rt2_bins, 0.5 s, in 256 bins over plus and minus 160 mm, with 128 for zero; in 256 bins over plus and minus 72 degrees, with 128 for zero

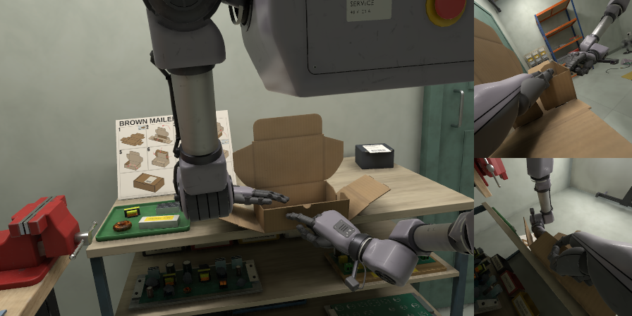R 320 -30 847, 83 31 -47, 32 44 84, 0, tips 33 78 95, 26 110 121, 5 40 64, -11 37 59, -27 37 54. L 409 80 856, -22 -35 -91, 1 93 -36, 29, tips 55 -104 74, 30 -143 97, 5 -153 102, -20 -144 97, -44 -121 86. Base. Camera -448 237 1268, 96 -13 -25, -16 -98 -8

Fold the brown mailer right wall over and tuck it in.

0 108 120 134 127 146 132 255 128 128 128 128 127 128 128 128 128 128 128 128 128 128 128 130 119 123 120 120 130 178 127 128 128 128 128 128 128 128 128 128 128 128 129 128 128 128 128 128
